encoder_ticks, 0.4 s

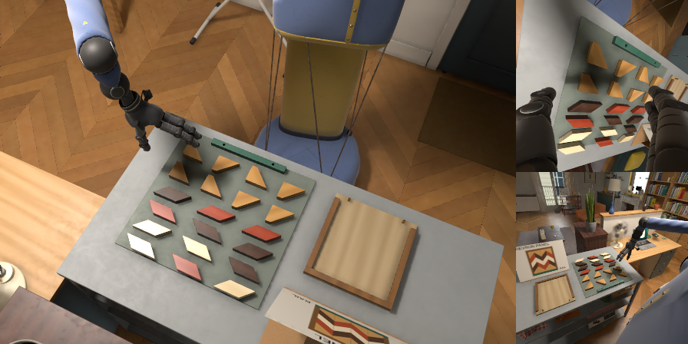R joints 58 81 -63 118 -72 14 34, 569 -436 160, 2 44 -90, -5 90 44, 152, tips 0 -92 177, 15 90 178, -15 90 178. Torso joints 805. Camera 1303 -52 1411, -48 -7 -88, -18 98 2
2711,2975,1326,3392,1234,2204,2436,152,0,-92,177,15,90,178,-15,90,178,805

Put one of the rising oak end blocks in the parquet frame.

2798,2918,1220,3397,1232,2169,2438,152,0,-92,177,15,90,178,-15,90,178,805
